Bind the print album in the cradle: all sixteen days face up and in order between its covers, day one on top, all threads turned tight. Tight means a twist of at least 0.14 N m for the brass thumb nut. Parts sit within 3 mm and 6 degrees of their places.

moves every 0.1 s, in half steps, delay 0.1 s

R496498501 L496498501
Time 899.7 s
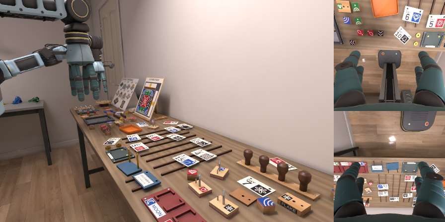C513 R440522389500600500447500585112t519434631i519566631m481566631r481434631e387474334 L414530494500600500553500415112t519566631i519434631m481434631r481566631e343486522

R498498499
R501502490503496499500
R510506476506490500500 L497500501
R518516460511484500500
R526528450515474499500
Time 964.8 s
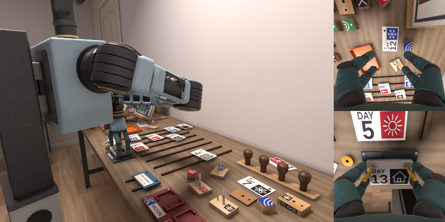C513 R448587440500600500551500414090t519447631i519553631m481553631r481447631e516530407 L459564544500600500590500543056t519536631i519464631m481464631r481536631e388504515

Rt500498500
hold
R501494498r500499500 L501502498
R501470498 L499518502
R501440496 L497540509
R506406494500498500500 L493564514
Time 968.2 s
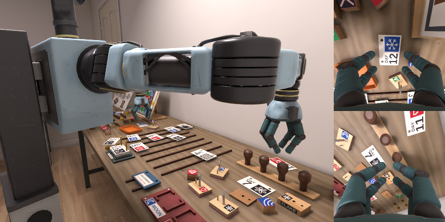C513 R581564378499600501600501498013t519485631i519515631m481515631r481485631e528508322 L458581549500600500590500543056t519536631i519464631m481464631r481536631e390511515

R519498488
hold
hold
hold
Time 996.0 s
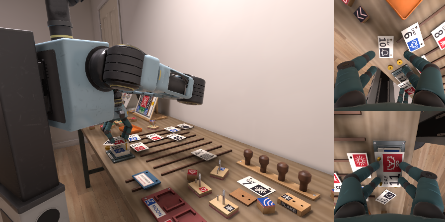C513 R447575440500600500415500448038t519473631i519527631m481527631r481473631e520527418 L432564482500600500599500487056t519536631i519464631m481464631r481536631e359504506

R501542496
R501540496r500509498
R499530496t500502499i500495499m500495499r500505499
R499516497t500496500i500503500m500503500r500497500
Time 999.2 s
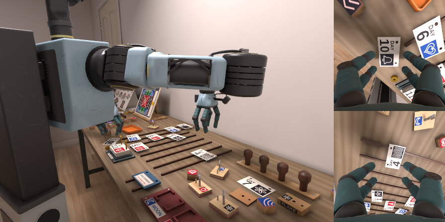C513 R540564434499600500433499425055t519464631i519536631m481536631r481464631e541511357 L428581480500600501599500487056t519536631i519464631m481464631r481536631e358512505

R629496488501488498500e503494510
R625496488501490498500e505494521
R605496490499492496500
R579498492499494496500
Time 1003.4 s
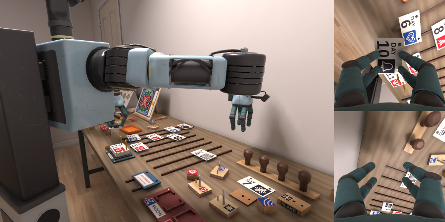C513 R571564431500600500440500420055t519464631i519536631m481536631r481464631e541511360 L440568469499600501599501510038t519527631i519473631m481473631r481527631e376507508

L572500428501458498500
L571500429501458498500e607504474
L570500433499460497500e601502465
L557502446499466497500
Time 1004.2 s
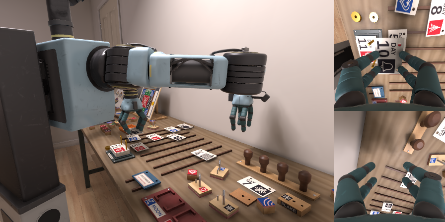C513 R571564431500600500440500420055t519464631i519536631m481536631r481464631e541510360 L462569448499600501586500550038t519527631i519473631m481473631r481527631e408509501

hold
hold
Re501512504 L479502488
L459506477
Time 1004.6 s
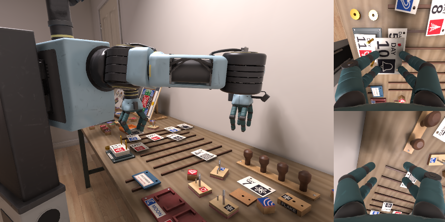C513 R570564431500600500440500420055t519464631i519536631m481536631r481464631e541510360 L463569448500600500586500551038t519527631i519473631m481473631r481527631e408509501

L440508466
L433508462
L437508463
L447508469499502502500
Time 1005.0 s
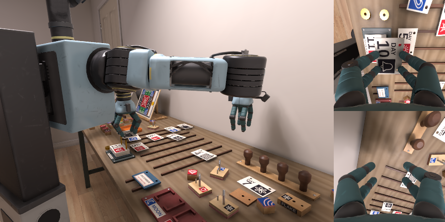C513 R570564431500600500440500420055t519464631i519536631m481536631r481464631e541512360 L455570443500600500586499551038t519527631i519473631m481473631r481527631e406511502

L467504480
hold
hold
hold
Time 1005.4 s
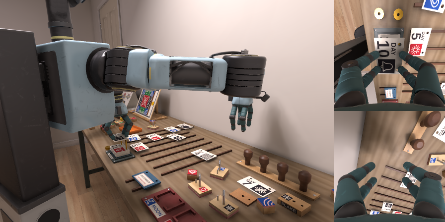C513 R570564431500600500440500420055t519464631i519536631m481536631r481464631e541512360 L448571439500600500586500550038t519527631i519473631m481473631r481527631e405512502

L498500499
L498504499
L498510499
L496512499
L498512499
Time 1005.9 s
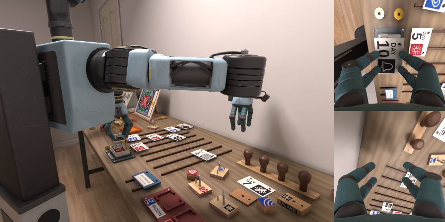C513 R570564431500600500440500420055t519464631i519536631m481536631r481464631e541512360 L448572439499600500586500550038t519527631i519473631m481473631r481527631e405512502

L498512499
L498512499
hold
L496504501
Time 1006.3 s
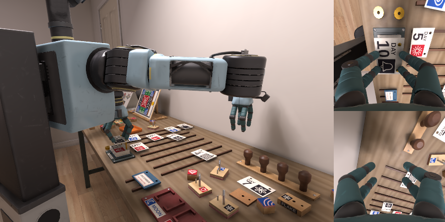C513 R570564431500600500440500420055t519464631i519536631m481536631r481464631e541512360 L448574439499600500586500550038t519527631i519473631m481473631r481527631e405513502

hold
hold
hold
L498514499
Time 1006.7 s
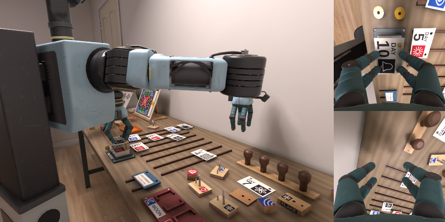C513 R570564431500600500440500420055t519464631i519536631m481536631r481464631e541512360 L448575439500600500586500550038t519527631i519473631m481473631r481527631e405513502

L498528499
L498538499
L496536499i500510498
L496526499t500497500i500506499m500506499r500495499
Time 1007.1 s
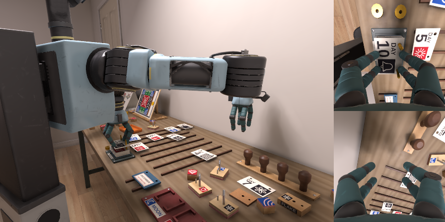C513 R571564431500600500440500420055t519464631i519536631m481536631r481464631e541512360 L448579439499600500586501550038t519527631i519473631m481473631r481527631e405515502

L496516499t500504500i500498500m500497500r500503500
L498506499t500509500i500492500m500492500r500509500
Lt500510500i500490500m500490500r500510500
Lt500507500i500492500m500492500r500508500
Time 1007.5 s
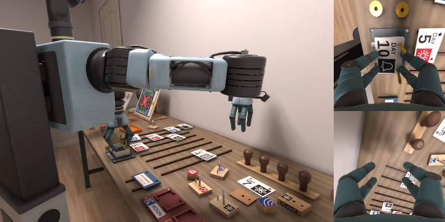C513 R570564431500600500440500420055t519464631i519536631m481536631r481464631e541512360 L448582439499600500586500550046t519532631i519470631m481469631r481531631e405517501

Li500496500m500496500r500504500
Lr500501500
L498496499
L496480499
L496460499
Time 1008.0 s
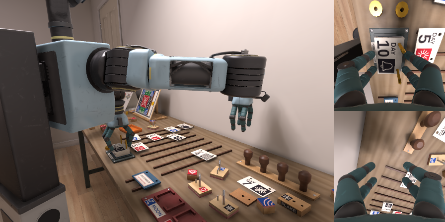C513 R570564431500600500440500420055t519464631i519536631m481536631r481464631e541512360 L448582439499600500586500550056t519536631i519464631m481464631r481536631e405517501

L496438501
L497424501
L498428499
L498444499
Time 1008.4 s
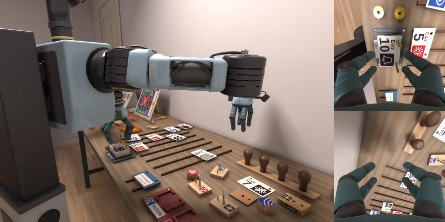C513 R570564431500600500440500420055t519464631i519536631m481536631r481464631e541512360 L448573439500600500586500550056t519536631i519464631m481464631r481536631e405513502

L496466499
hold
hold
L498500499
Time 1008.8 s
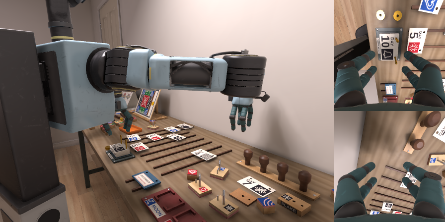C513 R571564431500600500440500420055t519464631i519536631m481536631r481464631e541512360 L448566439500600500586500550056t519536631i519464631m481464631r481536631e405509502

hold
hold
B502506495
B504517485
B508530473
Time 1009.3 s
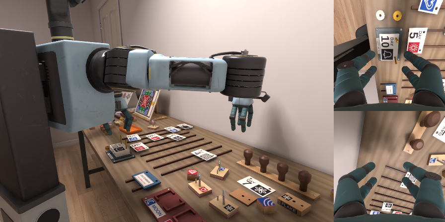C513 R570564431500600501440500420055t519464631i519536631m481536631r481464631e541512360 L448566439499600500587500549056t519536631i519464631m481464631r481536631e405510503

B511541464
B514550456
B516557450
B518561446
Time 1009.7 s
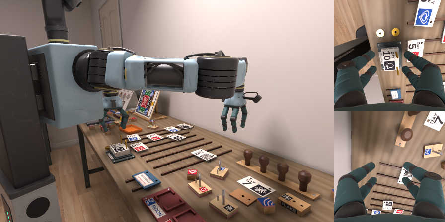C513 R561563428500600500431500428055t519464631i519536631m481536631r481464631e527512361 L441566451500600500592500539056t519536631i519464631m481464631r481536631e405510516

B519563444
B519562444
B518559447
B516554452
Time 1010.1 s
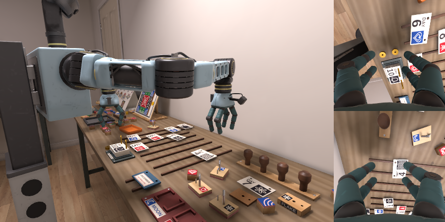C513 R549563426500600500420500440055t519464631i519536631m481536631r481464631e504512365 L434566468500600500597500524056t519536631i519464631m481464631r481536631e410510538

B513546459
B510536467
B507525477
B503513488
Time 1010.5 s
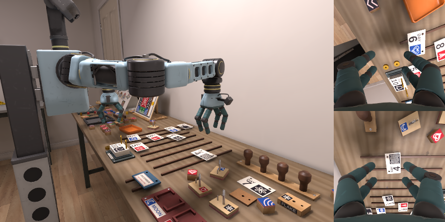C513 R540563426500600500414500449055t519464631i519536631m481536631r481464631e487512371 L430566481500600500599500513056t519536631i519464631m481464631r481536631e415510554

hold
hold
hold
hold
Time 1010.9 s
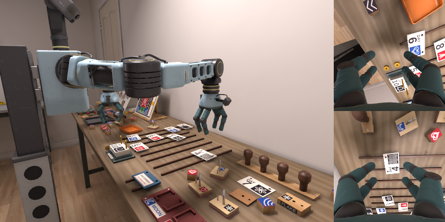C513 R539564425500600501413500450055t519464631i519536631m481536631r481464631e484512372 L430566481500600500599500511056t519536631i519464631m481464631r481536631e417510556

hold
hold
hold
hold
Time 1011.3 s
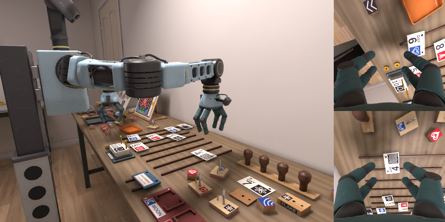C513 R539564425500600500413500450055t519464631i519536631m481536631r481464631e484512372 L430566482500600500599500511056t519536631i519464631m481464631r481536631e416510556

L495500528
L490500560
L484502596
L480502618
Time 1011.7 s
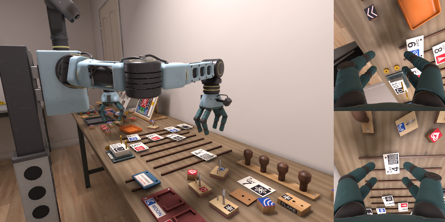C513 R539564425500600501413500450055t519464631i519536631m481536631r481464631e484512372 L430566487500600500599500511056t519536631i519464631m481464631r481536631e413509560

L480502631
L481502635
L481502635
L481504635
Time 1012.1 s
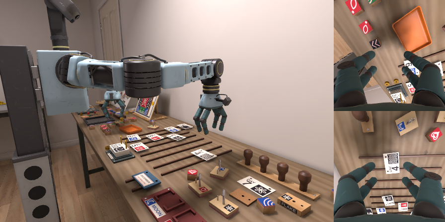C513 R539564425500600500413500450055t519464631i519536631m481536631r481464631e484512372 L426566510500600499599500511056t519536631i519464631m481464631r481536631e391509574

L478504636502502501500
L478504636
L477502638
L477502638
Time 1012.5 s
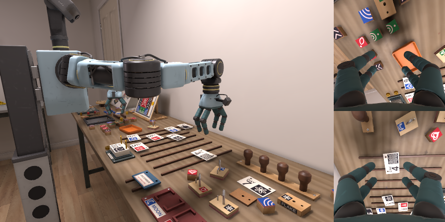C513 R539564425500600500413500450055t519464631i519536631m481536631r481464631e484512372 L423567533500600499599500510056t519536631i519464631m481464631r481536631e365509579

L476502636
L476502636
L474502635
L474502635
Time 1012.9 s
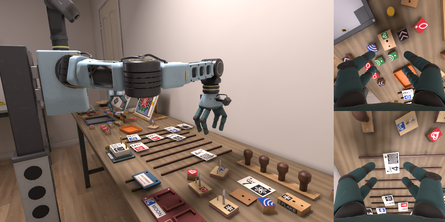C513 R539563425500600500413500450055t519464631i519536631m481536631r481464631e484512372 L419567556499600499599501510056t519536631i519464631m481464631r481536631e347508577

L474502637
L472504636
L472504636
L470502634
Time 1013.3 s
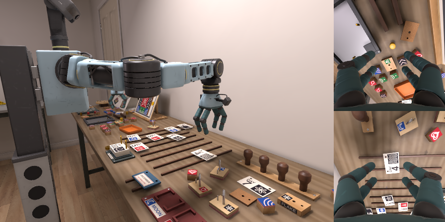C513 R539563425500600500413500450055t519464631i519536631m481536631r481464631e484512372 L414568580500600499599501510056t519536631i519464631m481464631r481536631e339507574

L470502636503502499500
L469502633
L469502633
L469502633
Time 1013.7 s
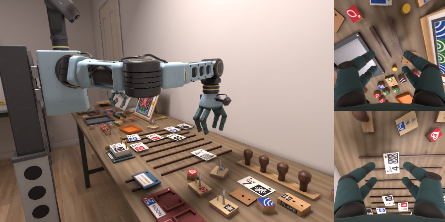C513 R539563425500600500413500450055t519464631i519536631m481536631r481464631e484512372 L409569603500600499600500509056t519536631i519464631m481464631r481536631e338508574

L470502634e543500517
L471506632e555500519
L473526620e563502520
L476550604
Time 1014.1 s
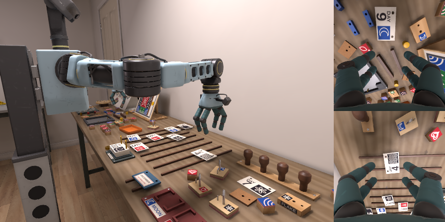C513 R539563425500600500413500450055t519464631i519536631m481536631r481464631e484511372 L404570626500600498600500509056t519536631i519464631m481464631r481536631e345508576

L485564569
L492562535
L496544511
hold
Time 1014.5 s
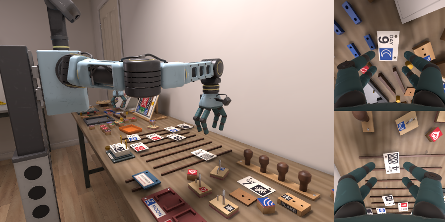C513 R539563426500600500413500450055t519464631i519536631m481536631r481464631e484512372 L401580637500600499600500509056t519536631i519464631m481464631r481536631e354510578

hold
L501500498502500501500
hold
L500502500t500499500i500502500m500502500r500498500
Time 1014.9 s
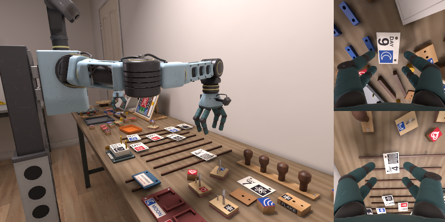C513 R539563425500600500413500450055t519464631i519536631m481536631r481464631e484512372 L401582638500600500600500509056t519536631i519464631m481464631r481536631e355511578

L497512509t500495500i500507500m500507500r500493500
L496528518t500499500i500501500m500501500r500499500
L497544516
L497550509
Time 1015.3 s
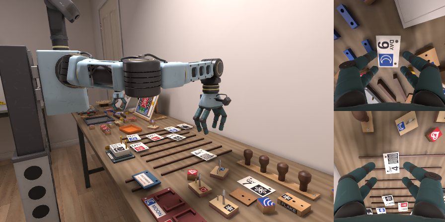C513 R539563425500600500413500450055t519464631i519536631m481536631r481464631e484512372 L401585640500600500600500509050t519534631i519467631m481467631r481533631e357512579

L497540501
L498522499
hold
hold
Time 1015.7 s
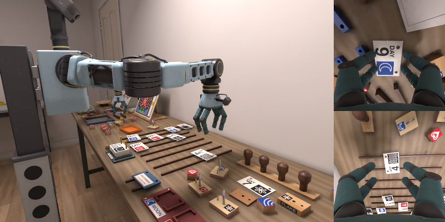C513 R539563426500600500413500450055t519464631i519536631m481536631r481464631e484512372 L401591641500600500600500509053t519535631i519466631m481466631r481534631e361515579

Li500499500m500499500
Lt500488500i500512500m500512500r500488500
hold
L498500499t500488500i500512500m500512500r500488500
Lt500498499i500504499m500504499r500496499
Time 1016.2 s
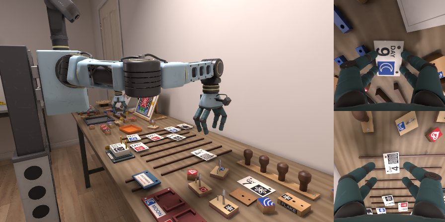C513 R539563425500600500413500450055t519464631i519536631m481536631r481464631e484512372 L401591641499600500600501509040t519528631i519471631m481471631r481528631e361515579

Lt500496499i500508498m500508498r500493498
Lt500495498i500510497m500510497r500491497
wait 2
L500474500
L500442500
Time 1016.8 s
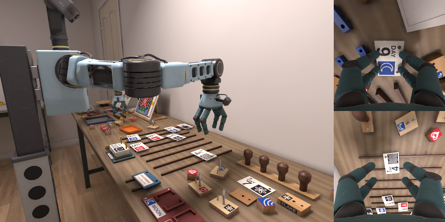C513 R539563425500600500413500450055t519464631i519536631m481536631r481464631e484512372 L401591641499600500600501509038t519527631i519473631m481473631r481527631e361515579

L500404494
L503386480
L513400445500496500500
L523430409500492500500
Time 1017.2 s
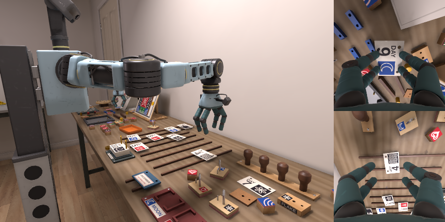C513 R539563426500600500413500450055t519464631i519536631m481536631r481464631e484512372 L401576639500600501600500509038t519527631i519473631m481473631r481527631e356510579

L533462382498490499500
L537482369498488499500
L538494365497488501500
L537498363497488501500
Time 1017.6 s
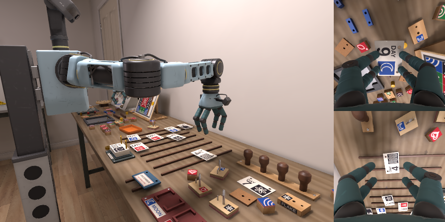C513 R539563425500600500413500450055t519464631i519536631m481536631r481464631e484512372 L407569620500600501599500515038t519527631i519473631m481473631r481527631e345508576

L537498363498490499500
L537496363496490499500
L539496363496488499500
L539498363496488499500
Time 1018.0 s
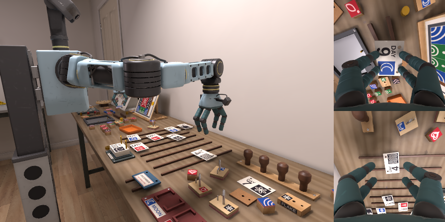C513 R539563425500600500413500450055t519464631i519536631m481536631r481464631e484512372 L414568597500600502598500522038t519527631i519473631m481473631r481527631e341507575

L539498363498488499500
Re502500501 L537498363497490501500e538496513
L537498363497488501500
L537496363496488501500
